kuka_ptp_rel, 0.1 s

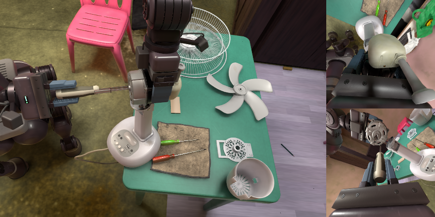R joints 58 2 -66 88 11 -15 86, 460 338 1026, 21 98 -5, 62 -17 -76, 25. L joints 64 102 -72 103 107 -58 91, 531 517 1053, 20 -14 -97, 96 -19 22, 74. Torso joints 246. Camera 788 368 1447, -42 30 -86, 43 90 10

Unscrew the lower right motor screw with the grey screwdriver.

R: PTP_REL {A1 0.09, A2 -0.26, A3 0.00, A4 -0.29, A5 -0.16, A6 0.01, A7 -0.16}
R: GRIP(0.0)
L: PTP_REL {A1 -0.02, A2 0.03, A3 0.04, A4 0.16, A5 0.21, A6 0.03, A7 0.31}
L: GRIP(65.0)
